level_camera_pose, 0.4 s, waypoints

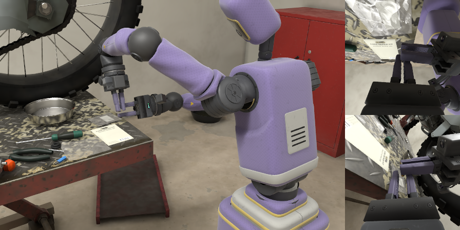R -148 411 986, -89 1 -45, -19 -91 37, 15. L -148 394 972, 19 91 -38, 89 0 45, 5. Camera 447, 1 39 92, 100 -2 0
R463603496411501455481409537015 L463599493519591462589500545005

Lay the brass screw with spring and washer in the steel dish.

R471603500411500455481409537015 L460597492519591462590500544005
